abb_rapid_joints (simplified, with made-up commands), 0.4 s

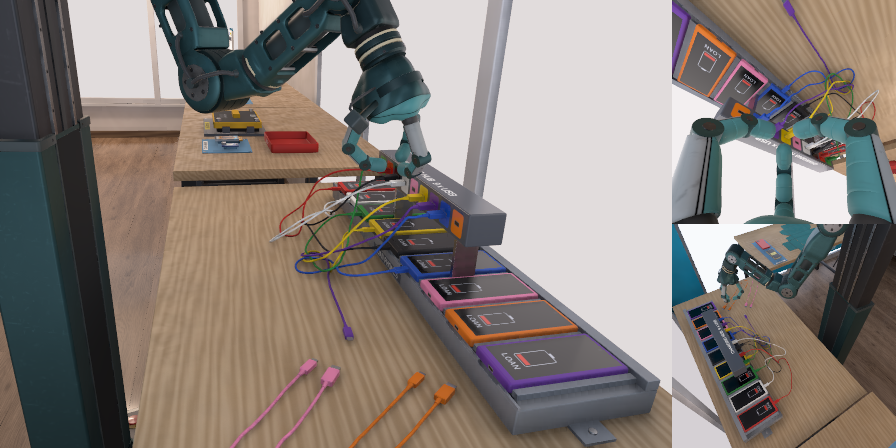R joints 38 19 109 -3 -94 -144, 451 -230 228, 21 27 -94, -39 90 17, 23, tips 0 -20 136, 18 10 137, -17 10 137. Torso joints 823. Base. Camera 274 -914 412, 13 92 -36, 99 -12 4
MoveAbsJ [37.7,18.9,108.6,-2.6,-93.7,-144.4], v10, fine, tool0;
g_MoveTo 23.3;
Set_thumb [0.0,-19.6,136.2];
Set_index [17.6,10.2,136.5];
Set_middle [-17.2,9.9,136.5];
Set_torso [823.3];
Set_base [0.0,0.0,0.0];

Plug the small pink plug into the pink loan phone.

MoveAbsJ [37.6,18.8,108.6,-2.6,-93.6,-144.3], v300, fine, tool0;
Set_thumb [0.0,-20.3,136.5];
Set_index [18.2,10.6,136.7];
Set_middle [-17.2,9.7,136.9];
Set_base [0.4,0.0,-12.9];
